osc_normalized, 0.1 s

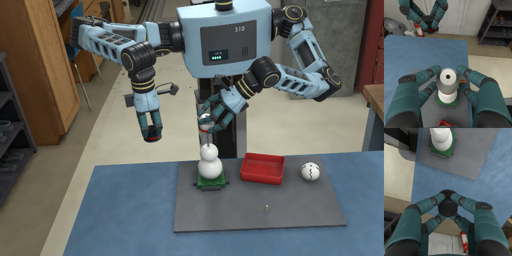R 471 -309 257, 0 0 -100, 99 13 0, 9, tips 19 -13 130, 19 12 129, -19 7 129, -19 -7 129. L 428 -146 235, -6 -78 -62, -100 8 0, 27, tips 19 23 130, 19 -20 130, -19 -28 131, -19 27 131. Camera 1404 -281 863, -83 8 -55, 15 99 -8

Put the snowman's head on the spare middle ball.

[0.000, 0.000, 0.000, 0.000, 0.000, 0.000, 1.00, 0.000, 0.000, 0.000, 0.000, 0.000, 0.000, 0.000, 0.000, 0.000, 0.000, 0.000, 0.000, -0.002, 0.002, -0.010, 0.000, 0.000, 0.000, 0.53, 0.000, 0.000, 0.000, 0.000, 0.000, 0.000, 0.000, 0.000, 0.000, 0.000, 0.000, 0.000]
